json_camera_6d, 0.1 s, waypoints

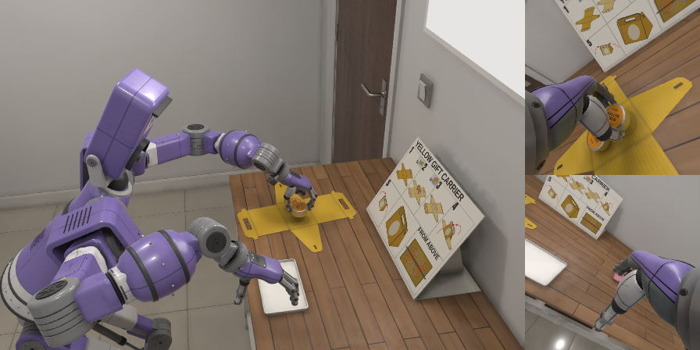R 6 264 1134, 4 84 54, 99 -11 10, 96, tips 15 -12 123, 21 106 124, 4 106 125, -13 107 122. L 123 104 1701, 4 84 53, -98 14 -15, 49, tips 15 -13 124, 24 -76 125, 6 -77 125, -10 -43 56. Base. Camera 1065, -4 -84 -54
{"right": {"position": [0.006, 0.264, 1.134], "rotation": [-0.143, -0.529, 0.836, 0.989, -0.114, 0.098], "gripper": 0.096, "thumb": [0.015, -0.012, 0.123], "index": [0.021, 0.106, 0.124], "middle": [0.004, 0.106, 0.125], "ring": [-0.013, 0.107, 0.122]}, "left": {"position": [0.123, 0.104, 1.701], "rotation": [0.196, 0.518, -0.833, -0.980, 0.138, -0.145], "gripper": 0.049, "thumb": [0.015, -0.013, 0.124], "index": [0.024, -0.076, 0.125], "middle": [0.006, -0.077, 0.125], "ring": [-0.010, -0.043, 0.056]}, "base": [0.000, 0.000, 0.000]}

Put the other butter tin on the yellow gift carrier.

{"right": {"position": [0.006, 0.264, 1.134], "rotation": [-0.143, -0.529, 0.836, 0.989, -0.114, 0.097], "gripper": 0.096, "thumb": [0.015, -0.012, 0.123], "index": [0.021, 0.106, 0.124], "middle": [0.004, 0.106, 0.125], "ring": [-0.013, 0.107, 0.122]}, "left": {"position": [0.123, 0.115, 1.708], "rotation": [0.195, 0.519, -0.832, -0.980, 0.139, -0.143], "gripper": 0.035, "thumb": [0.014, -0.028, 0.122], "index": [0.023, -0.070, 0.124], "middle": [0.006, -0.068, 0.123], "ring": [-0.010, -0.042, 0.057]}, "base": [0.000, 0.000, -0.001]}
